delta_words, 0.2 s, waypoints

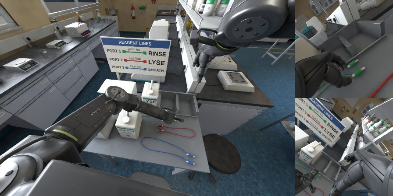R 178 200 302, 0 100 0, 20 0 98, 81, tips 13 -10 103, 18 89 104, 3 90 105, -11 90 102, -24 88 86. L 166 639 370, 16 99 -1, -16 2 -99, 28, tips 13 -19 105, 20 -59 105, 5 -60 105, -8 -34 56, -18 -33 50. Base. Camera 687, 0 75 66, 100 0 0

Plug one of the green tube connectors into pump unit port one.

R right 0 L right 2 down 1 tipaway 0 close 1i500500500m500500500r500500500l500500500 B500500500
